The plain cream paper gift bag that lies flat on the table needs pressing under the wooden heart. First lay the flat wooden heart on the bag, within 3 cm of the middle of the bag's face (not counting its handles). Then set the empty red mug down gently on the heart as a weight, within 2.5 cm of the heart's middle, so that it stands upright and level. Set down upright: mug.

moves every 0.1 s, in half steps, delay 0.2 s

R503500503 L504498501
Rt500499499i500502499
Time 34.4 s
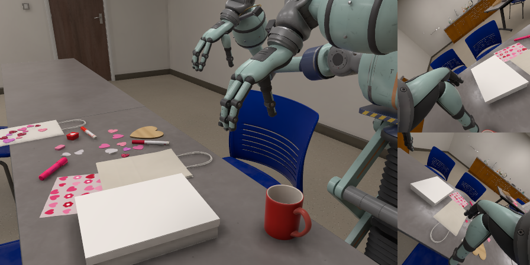C522 R514545504499600500414499449096t515488623i521606624m504606625r487607622e567556564 L525550399500600500586500551096t515512623i521394624m504394625r487393622e605507351

Rt500492497i500509496m500505498r500502499
Rt499485492i500516491m500512493r500509495
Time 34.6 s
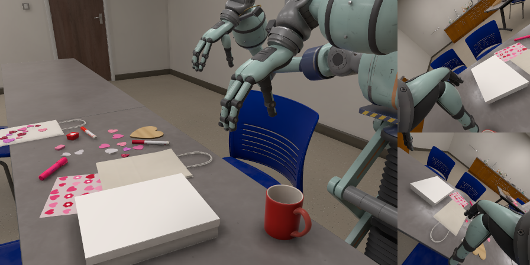C522 R514545504499600500414499449096t515488623i521606624m504606625r487607622e567556564 L525550399500600500586500551096t515512623i521394624m504394625r487393622e605507351

Rt500480487i500522485m500520486r500516490
Rt500483487i500515488m500515488r500517488
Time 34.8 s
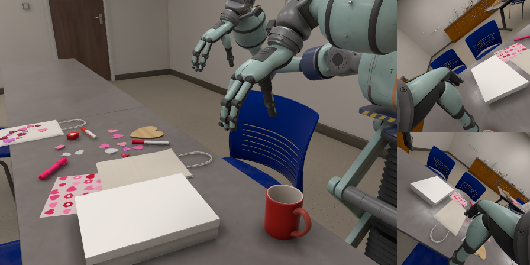C522 R514545504500600500414500449096t515484621i521609623m504609624r487608621e567556564 L525550399500600500586500551096t515512623i521394624m504394625r487393622e605507351

Rt500491492i500510490m500510492
Rt500495495i500505494m500506495r500508493
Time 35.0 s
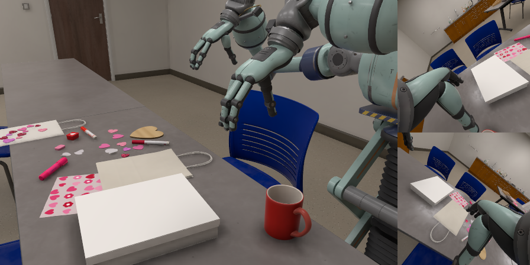C522 R514545504500600500414500449096t515472614i521623615m504622615r487619615e567556564 L525550399500600500586500551096t515512623i521394624m504394625r487393622e605507351

Rt500498497r500506495
Rt500501500i500499501m500501500r500502498
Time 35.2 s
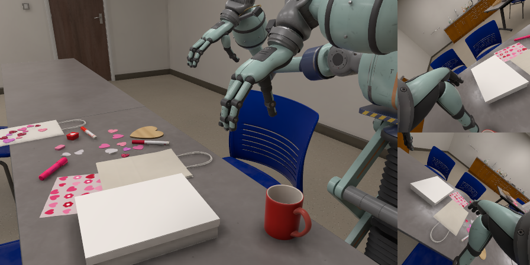C522 R514545504500600500414500449096t515465608i521628609m504627611r487626609e567556564 L525550399500600500586500551096t515512623i521394624m504394625r487393622e605507351

R494506507500504500500m500499501 L508500492
R482518514500508500500r500499501 L518500476
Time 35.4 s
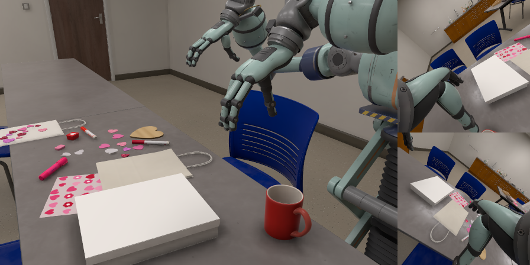C522 R514545504500600500414499449096t515464607i521629607m504630609r487630605e567556564 L525550399500600500586500551096t515512623i521394624m504394625r487393622e605507351

R465532524500514500500 L529498458
R450544535498520500500 L537498441
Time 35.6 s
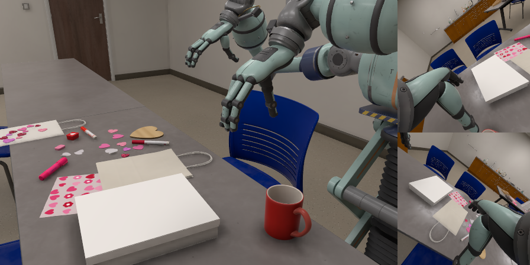C522 R512546505500600500413500451096t515465608i521628609m504629610r487629606e568557564 L526550396500600500586500551096t515512623i521394624m504394625r487393622e607507349

R440554543498526500500 L543498432
R435562546500528500500 L546498431
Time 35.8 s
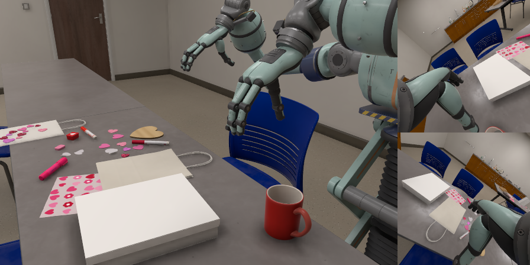C522 R508549507500600500410500456096t515465608i521628609m504629610r487629606e568558563 L529550392500600500586500551096t515512623i521394624m504394625r487393622e608507347

R433562547500528502500 L546498431
R433562547500528502500 L546498431
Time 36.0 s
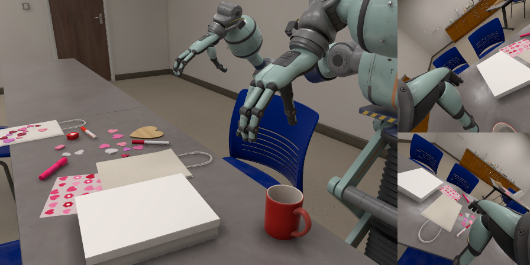C522 R501555512501600499406500465096t515465608i521628609m504629610r487629606e569561563 L533550385500600500586500551096t515512623i521394624m504394625r487393622e613507340

R433562547500530500500 L546498429
R433560547500530500500 L546498429
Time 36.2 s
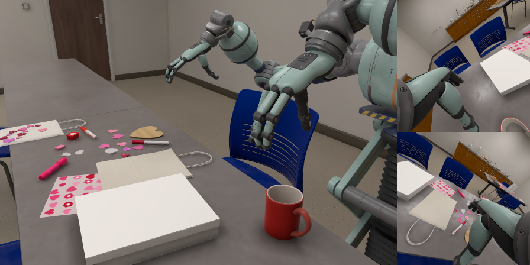C522 R494562516500600498403500474096t515465608i521628609m504629610r487629606e570564563 L538550377500600500586500551096t515512623i521394624m504394625r487393622e619508335

R433560547500528502500 L546500431
R435560548500528502500 L545500433
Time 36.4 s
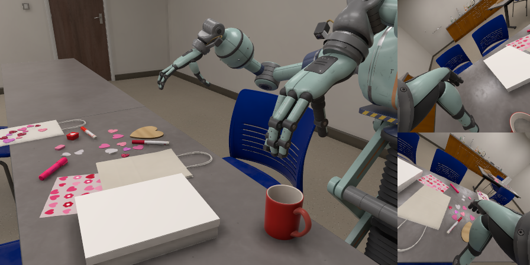C522 R485570522501600498401501487096t515465608i521628609m504629610r487629606e570565563 L543550368500600500586500551096t515512623i521394624m504394625r487393622e629510326

R435560548500530502500 L539498440
R435560548500530502500 L532498452
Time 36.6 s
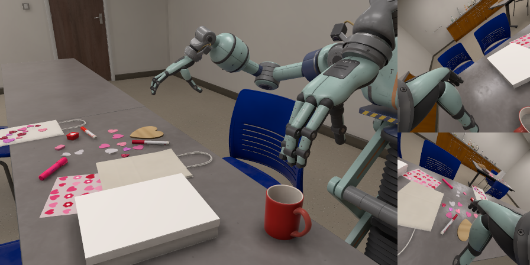C522 R479575526501600497400501495096t515465608i521628609m504629610r487629606e570565563 L547551362500600500586500551096t515512623i521394624m504394625r487393622e632511324

R436560550500530502500 L521498472
R437562557500530502500 L509498488
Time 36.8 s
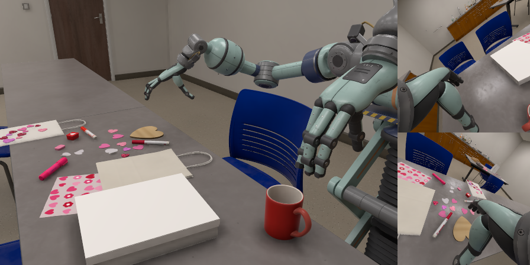C522 R470583531501600497400501508096t515465608i521628609m504629610r487629606e568562562 L551550355500600500586500551096t515512623i521394624m504394625r487393622e641513319

R441560558500530502500
R442558552500528502500 L501498502
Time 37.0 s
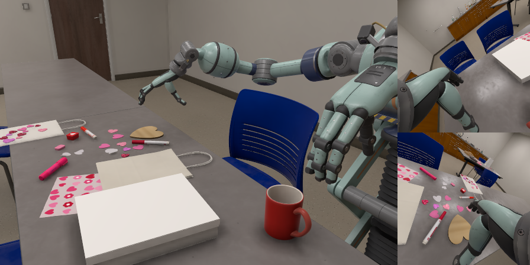C522 R464588535501600497401501516096t515465608i521628609m504629610r487629606e566560562 L552550353500600500586500551096t515512623i521394624m504394625r487393622e642513319

R457552533500520502500
R478546515500510502500
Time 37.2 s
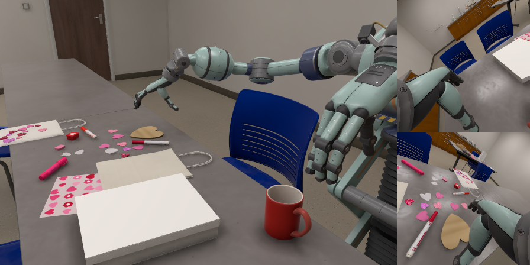C522 R458595541501600496403502526096t515465608i521628609m504629610r487629606e563559560 L552550353500600500586500551096t515512623i521394624m504394625r487393622e642513318

R496532507500504502500
hold
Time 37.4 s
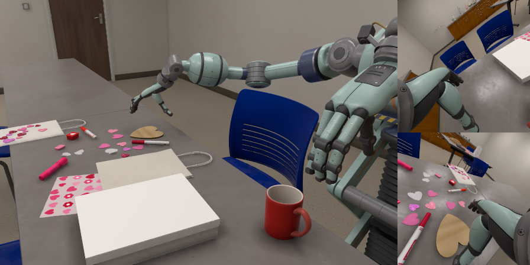C522 R453600543501600496405502532096t515465608i521628609m504629610r487629606e559562555 L552550353500600500586500551096t515512623i521394624m504394625r487393622e642513318

R505502503
hold
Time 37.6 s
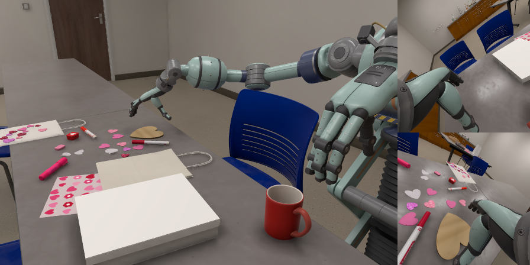C522 R452603543500600496405502533096t515465608i521628609m504629610r487629606e558564554 L552550353500600500586500551096t515512623i521394624m504394625r487393622e642513318

hold
hold
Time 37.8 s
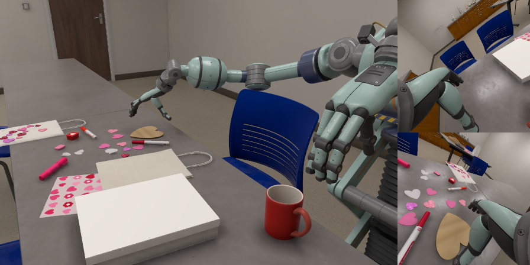C522 R452603543500600496405501533096t515465608i521628609m504629610r487629606e558564554 L552550353500600500586500551096t515512623i521394624m504394625r487393622e642513318

R507498504 L503498503
R509496504 L505496505
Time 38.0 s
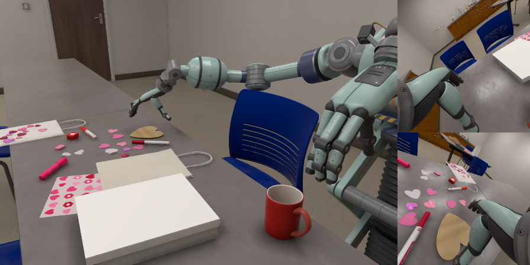C522 R452604543500600496405501533096t515465608i521628609m504629610r487629606e558564554 L552550353500600500586500551096t515512623i521394624m504394625r487393622e642513318

hold
hold
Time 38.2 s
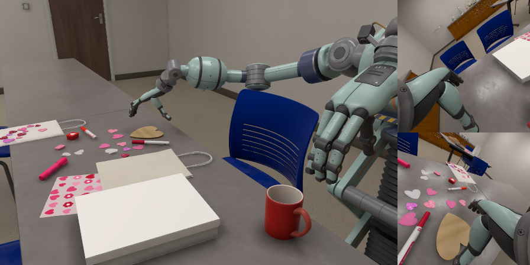C522 R452603543500600496405501533096t515465608i521628609m504629610r487629606e559563554 L552550354500600500586500551096t515512623i521394624m504394625r487393622e642513319

hold
R502516499
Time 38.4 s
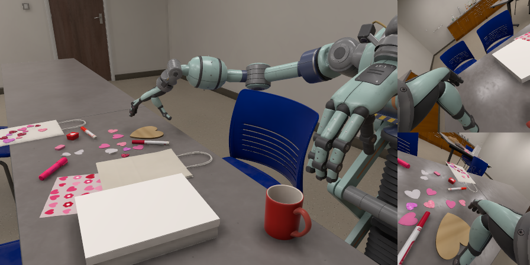C522 R452603543500600496405501533096t515465608i521628609m504629610r487629606e559563554 L552550354500600500586500551096t515512623i521394624m504394625r487393622e642513319

R497534497
R495552495
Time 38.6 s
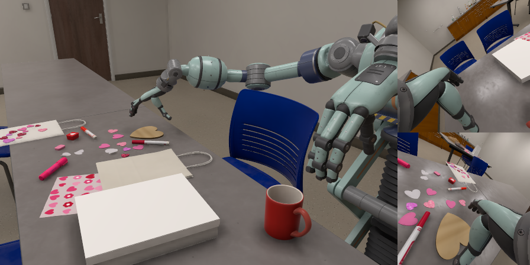C522 R452603543500600496405501533096t515465608i521628609m504629610r487629606e559563554 L552550354500600500586500551096t515512623i521394624m504394625r487393622e642513319

R497554497
R502546499
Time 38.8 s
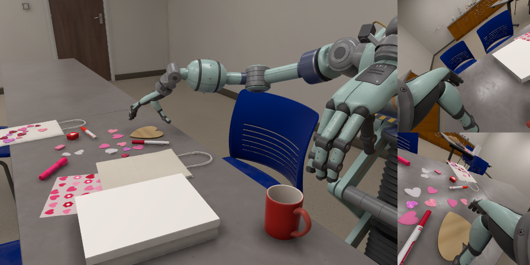C522 R451608543500600496406502533096t515465608i521628609m504629610r487629606e558565553 L552550354500600500586500551096t515512623i521394624m504394625r487393622e642513319

R504530501
R506516501
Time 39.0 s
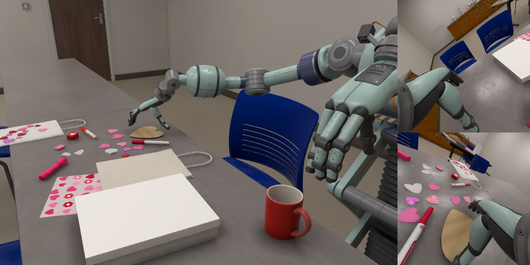C522 R450614542500600496405502533096t515465608i521628609m504629610r487629606e557569550 L552550354500600500586500551096t515512623i521394624m504394625r487393622e642513319

hold
R505500503
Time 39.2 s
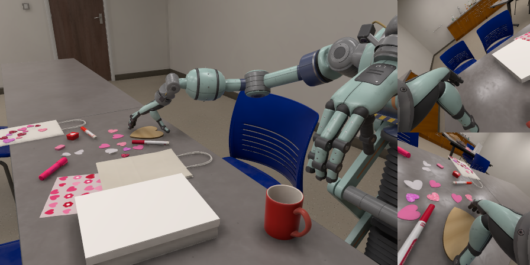C522 R450616542500600496405502533096t515465608i521628609m504629610r487629606e557569550 L552550354500600500586500551096t515512623i521394624m504394625r487393622e642513319

hold
Rt503502504m500497505
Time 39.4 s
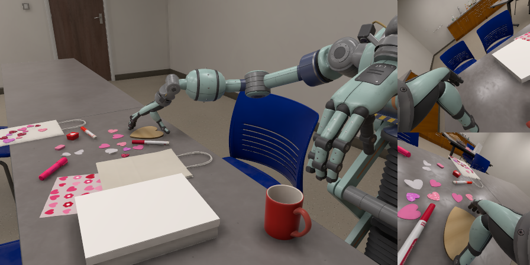C522 R450617542500600496405501533096t515465608i521628609m504629610r487629606e557570550 L552550354500600500586500551096t515512623i521394624m504394625r487393622e642513319

Rt505509509
Rt505516512m500491504
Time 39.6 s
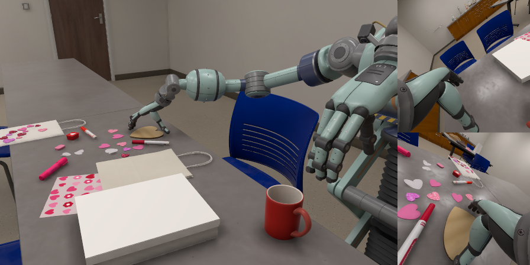C522 R450617542500600496405501533096t515466609i521628609m504628611r487629606e558570550 L552550354500600500586500551096t515512623i521394624m504394625r487393622e642513319

Rt500512508m499490504
Rt493520509m500490504
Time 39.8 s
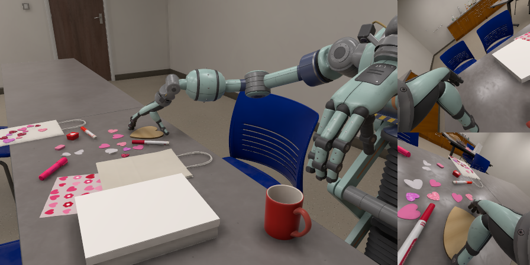C522 R450617542500600496405501533096t519474616i521628609m504624615r487629606e558570550 L552550354500600500586500551096t515512623i521394624m504394625r487393622e642513319

Rt492527507m500491503
Rt494528506m500491503
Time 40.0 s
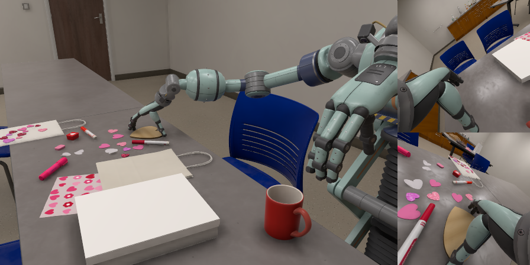C522 R450617542500600496405501533096t519480620i521628609m503619616r487629606e558570550 L552550354500600500586500551096t515512623i521394624m504394625r487393622e642513319

Rt492529504m500489503
Rt497529503
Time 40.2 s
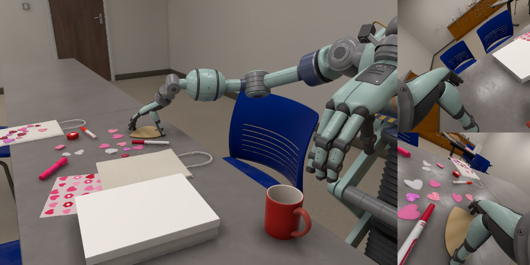C522 R450616542500600496405501533096t512493624i521628609m503619617r487629606e558569550 L552550354500600500586500551096t515512623i521394624m504394625r487393622e642513319

Rt505526503
Rt506524504m500484504
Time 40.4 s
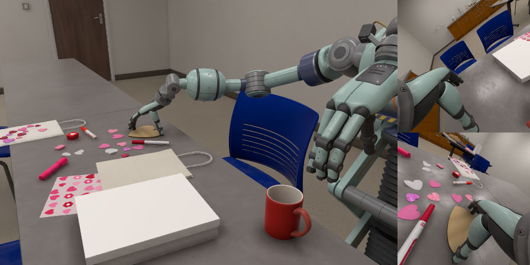C522 R450616542500600496405501533096t509496624i521628609m503621617r487629606e558569550 L552550354500600500586500551096t515512623i521394624m504394625r487393622e642513319

Rt506522503
Rt505520503m500482504
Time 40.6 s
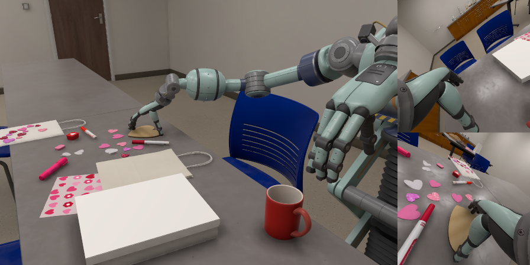C522 R450616542500600496405502533096t511498625i521628609m503623616r487629606e557569550 L552550354500600500586500551096t515512623i521394624m504394625r487393622e642513319

hold
R504502501
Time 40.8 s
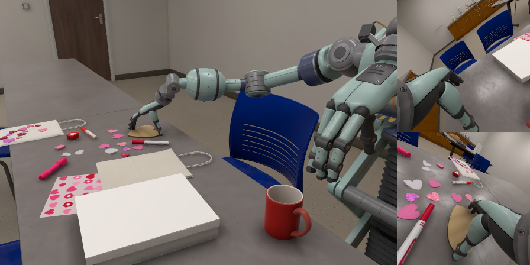C522 R450616542500600496405502532096t513499625i521628609m502623616r487629606e557569550 L552550354500600500586500551096t515512623i521394624m504394625r487393622e642513319

R506500501
R506496501
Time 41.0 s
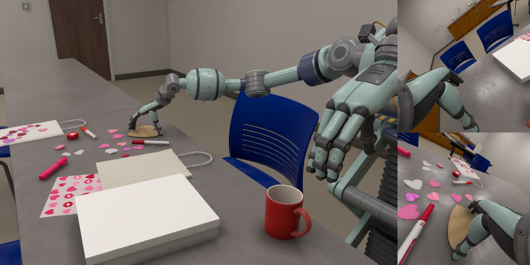C522 R450616542500600496405502532096t514499625i521628609m502623616r487629606e557569550 L552550354500600500586500551096t515512623i521394624m504394625r487393622e642513319

R506492501
R504486501
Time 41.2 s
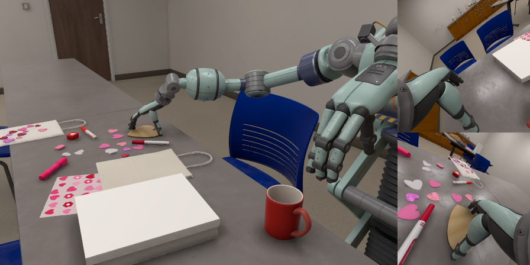C522 R450616542500600496405502532096t516499625i521628609m502623616r487629606e557569550 L552550354500600500586500551096t515512623i521394624m504394625r487393622e642513319

R506478501
R506470501
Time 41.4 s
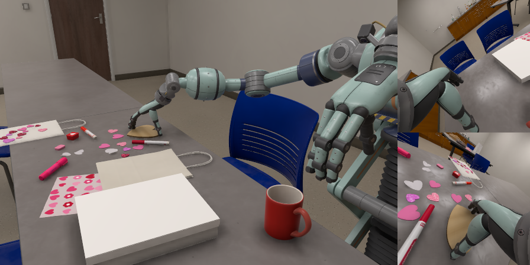C522 R450615542500600496405502533096t516499625i521628609m502623616r487629606e557569550 L552550354500600500586500551096t515512623i521394624m504394625r487393622e642513319

R505466503
R505462503e482486489
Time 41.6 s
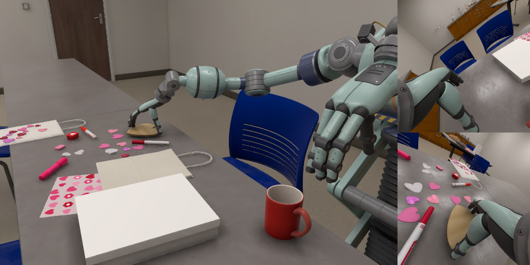C522 R450613542500600496405501533096t516499625i521628609m502623616r487629606e557568550 L552550354500600500586500551096t515512623i521394624m504394625r487393622e642513319

R505462503e484488488
R507474504
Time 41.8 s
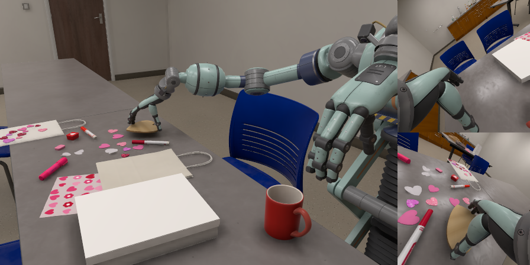C522 R450609542500600496405501533096t516499625i521628609m502623616r487629606e557567551 L552550354500600500586500551096t515512623i521394624m504394625r487393622e642513319

hold
hold
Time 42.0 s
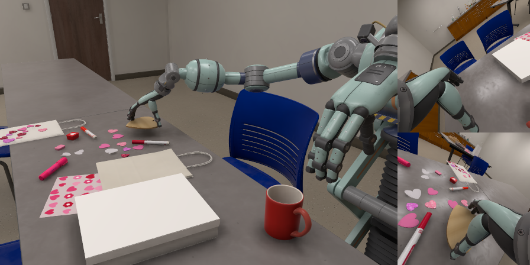C522 R450605542500600496405501533096t516499625i521628609m502623616r487629606e557565552 L552550354500600500586500551096t515512623i521394624m504394625r487393622e642513319

hold
R508500483500496500500
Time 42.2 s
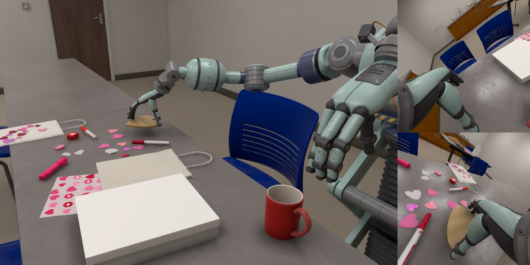C522 R450605542500600496405501533096t516499625i521628609m502623616r487629606e557564552 L552550354500600500586500551096t515512623i521394624m504394625r487393622e642513319

R512500460500494500500
R518500434500490500500
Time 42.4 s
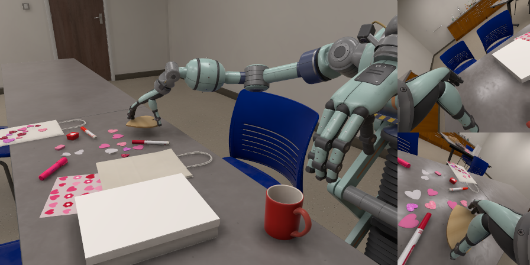C522 R450605542500600496405501532096t516499625i521628609m502623616r487629606e557564552 L552550354500600500586500551096t515512623i521394624m504394625r487393622e642513319

R520498416500486500500
R522498402500482500500
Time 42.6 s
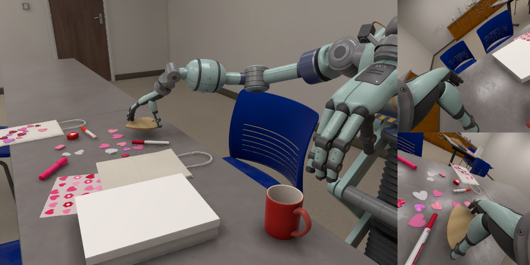C522 R452605534500600496404501529096t516499625i521628609m502623616r487629606e557566552 L552550354500600500586500551096t515512623i521394624m504394625r487393622e642513319

R523498397500480502500
R524498395498480501500
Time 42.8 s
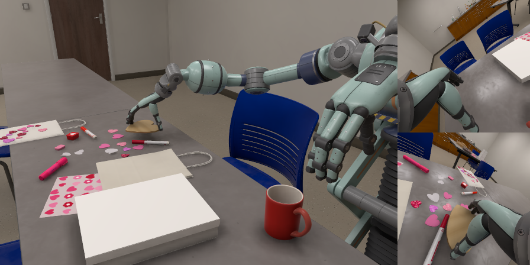C522 R453605527501600496403501524096t516499625i521628609m502623616r487629606e557566551 L552550354500600500586500551096t515512623i521394624m504394625r487393622e642513319

R524500395498482500500
R522498394498482500500
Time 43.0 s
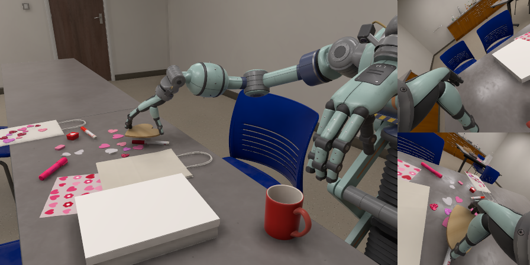C522 R455605516500600496401501517096t516499625i521628609m502623616r487629606e556568549 L552550354500600500586500551096t515512623i521394624m504394625r487393622e642513319

R524498395500482500500
R524498393500480500500
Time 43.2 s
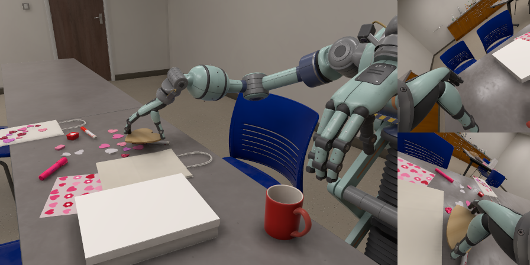C522 R457605504501600496401501510096t516499625i521628609m502623616r487629606e555571546 L552550354500600500586500551096t515512623i521394624m504394625r487393622e642513319

R524500395498480500500
R521506396498482500500
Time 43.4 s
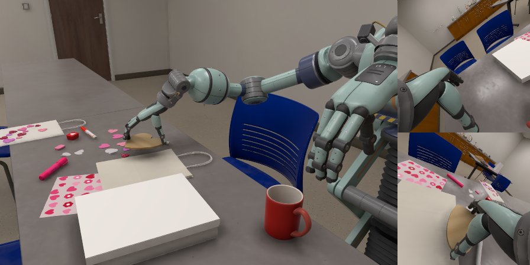C522 R460604490501600496400501502096t516499625i521628609m502623616r487629606e552575540 L552550354500600500586500551096t515512623i521394624m504394625r487393622e642513319

R520516408500484500500e474522436
R515534438500488500500
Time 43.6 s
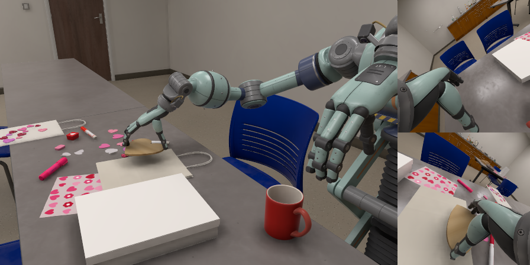C522 R462605479501600496400501495096t516499625i521628609m502623616r487629606e550577535 L552550354500600500586500551096t515512623i521394624m504394625r487393622e642513319

R509546473
R505544495
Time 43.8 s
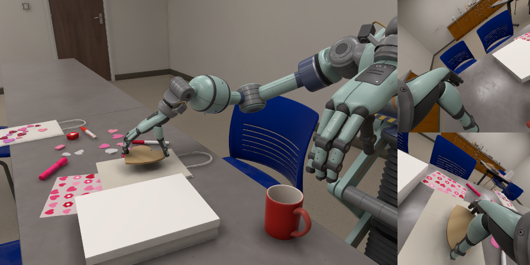C522 R463608471501600496401501490096t516499625i521628609m502623616r487629606e549579531 L552550354500600500586500551096t515512623i521394624m504394625r487393622e642513319

R504528501
R503512503
